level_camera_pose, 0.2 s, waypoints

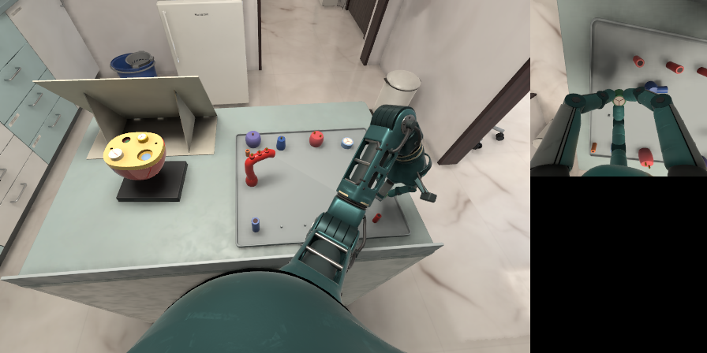R 324 577 362, 1 100 1, -96 1 29, 15, tips 0 -15 152, 14 8 152, -14 8 151. Base. Head -5 54. Camera 1506, 0 81 58, 100 0 0
R581644341501600501404501529015t500500500i500500500m500500500 B500500500 E500500

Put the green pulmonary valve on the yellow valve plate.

R579634343506600507404504526000t500517490i477487485m523487485 E501500
